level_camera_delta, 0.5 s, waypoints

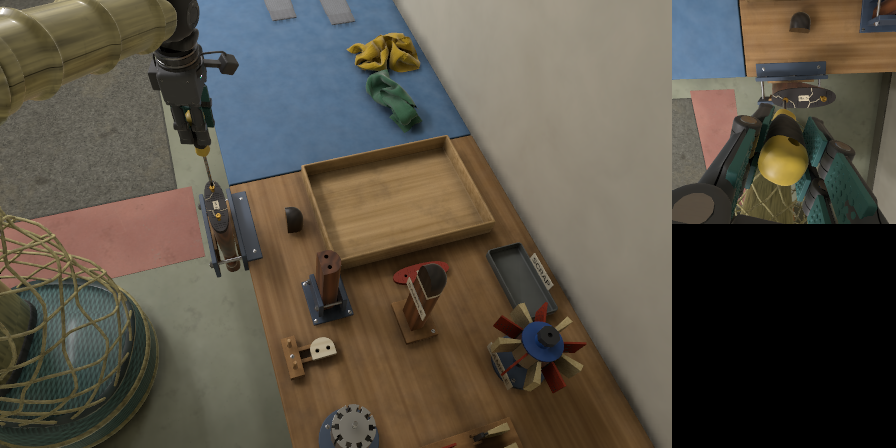R -211 668 612, 0 100 -1, -3 -1 -100, 31. Base. Camera 983, 4 85 53, 100 -5 0

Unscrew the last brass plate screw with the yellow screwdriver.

R500499500500619499470 B500500500
